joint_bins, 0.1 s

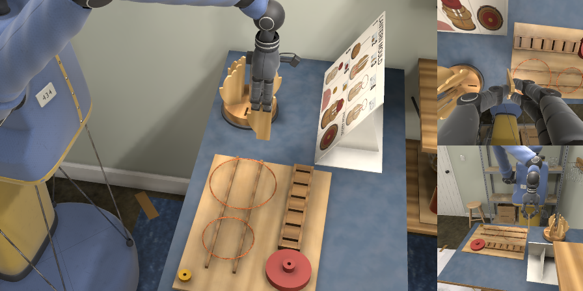R joints 142 2 -131 99 -48 46 -90, 720 86 222, 0 -5 -100, 7 -100 5, 0, tips 0 -12 176, 15 10 178, -15 10 178. Torso joints 529. Base. Camera 962 -1165 1353, -20 67 -71, 96 27 -1

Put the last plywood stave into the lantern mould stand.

130 125 130 128 131 128 104 0 128 128 128 128 128 128 128 128 128 128 128 128 128
